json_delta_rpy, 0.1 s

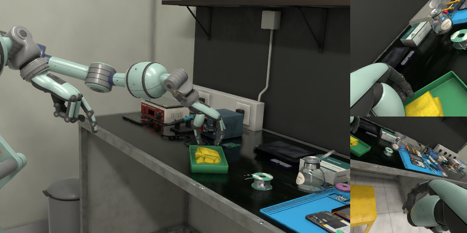R 488 -187 192, 1 0 -100, 100 9 1, 0, tips 33 78 94, 29 109 121, 5 40 64, -10 38 59. L 771 235 69, 3 1 -100, -96 -27 -3, 36, tips 15 -21 124, 23 -72 126, 6 -73 125, -10 -40 65. Camera 911 -1066 460, -18 95 -23, 98 20 4

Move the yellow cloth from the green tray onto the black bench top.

{"left": {"position": {"x": -0.4, "y": -0.3, "z": 0.7}, "grip": 0.38}}
